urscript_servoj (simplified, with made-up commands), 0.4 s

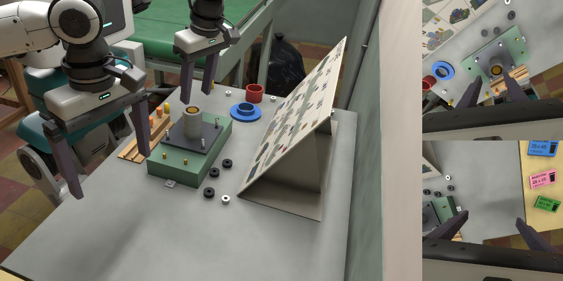R joints 114 51 -98 94 -74 100 -128, 469 -282 187, 0 0 -100, -15 -99 0, 128. L joints 121 10 -111 80 -49 90 48, 427 30 175, -18 4 -98, -23 -97 0, 58. Torso joints 328. Base. Camera 836 -555 577, -42 68 -61, 84 54 2
right: servoj([1.9966, 0.8953, -1.7033, 1.6477, -1.2915, 1.7470, -2.2275])
right: rq_move(0)
left: servoj([2.1111, 0.1757, -1.9311, 1.3896, -0.8551, 1.5678, 0.8397])
left: rq_move(140)
set_torso([0.328])
set_base([0.000, 0.000, 0.0000])

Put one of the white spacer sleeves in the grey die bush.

left: servoj([2.1483, 0.3979, -2.0277, 1.5411, -0.9167, 1.5035, 0.8569])
